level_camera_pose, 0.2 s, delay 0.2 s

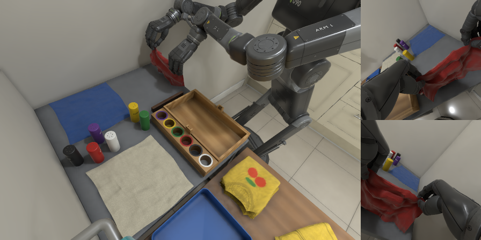R -81 470 797, -31 91 -26, -70 -40 -59, 0, tips 15 49 120, 22 59 125, 4 57 124, -12 54 122, -28 56 109. L 22 494 671, -4 100 6, 78 0 62, 0, tips 17 -47 122, 17 -60 127, 4 -52 124, -13 -49 122, -27 -51 109. Base. Camera 608, 6 78 62, 100 -8 0
R480618449469591474430460441000t500500500i500500500m500500500r500500500l500500500 L505624418496600506578500562000t500500500i500500500m500500500r500500500l500500500 B500500500

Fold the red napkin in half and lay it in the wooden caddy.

R475623445469591474430460441000t504520489i499483494m501493497 L501627414496600506578500562000t502475487i502523491m500506497r500499500
